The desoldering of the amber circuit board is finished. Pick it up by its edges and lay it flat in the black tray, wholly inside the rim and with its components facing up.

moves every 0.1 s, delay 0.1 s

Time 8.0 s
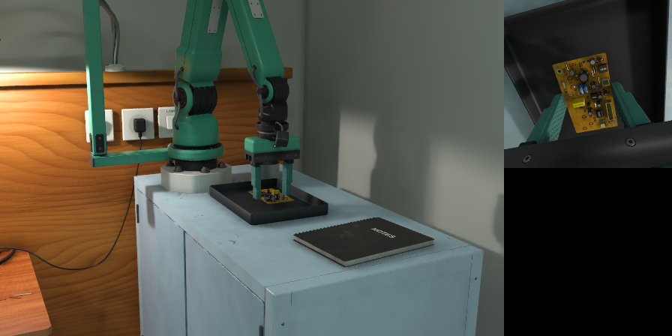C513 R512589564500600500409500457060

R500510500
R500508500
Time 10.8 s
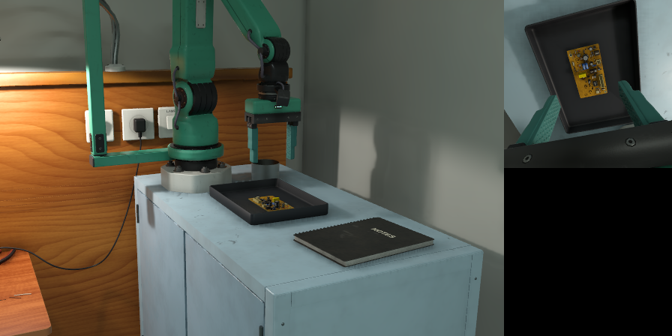C513 R512568564500600500410500457077

hold
hold
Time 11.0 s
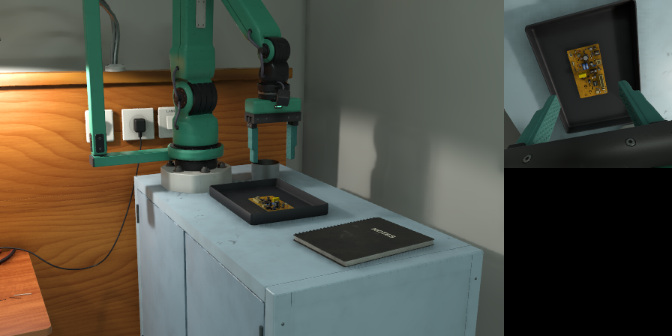C513 R512568564500600500410500457077

hold
hold
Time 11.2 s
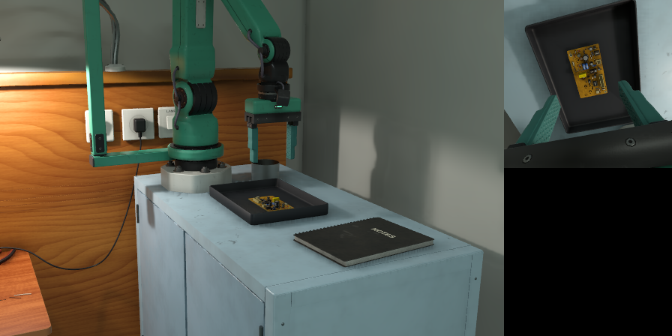C513 R512568564500600500410500457077

hold
hold
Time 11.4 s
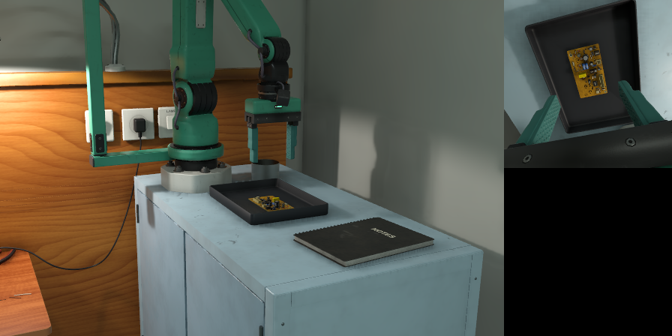C513 R512568564500600500410500457077

done
